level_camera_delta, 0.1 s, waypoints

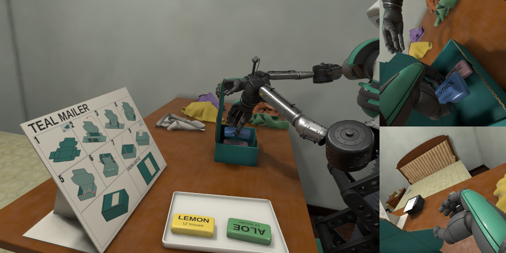R 167 233 1193, -52 42 -74, -82 0 57, 31, tips 15 24 124, 21 70 125, 4 70 125, -13 70 122, -27 72 110. L 199 331 958, -31 95 5, -18 -1 -98, 39, tips 16 -19 124, 21 -73 126, 4 -73 125, -13 -68 121, -28 -69 109. Base. Camera 434, 2 32 95, 100 -5 0

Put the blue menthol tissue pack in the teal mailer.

R501500500501499500499t500499500i500501500m500501500r500501500l500500500 L500500499500499500497t500498500i500501499m500500500r500499500l500499500 B500500500
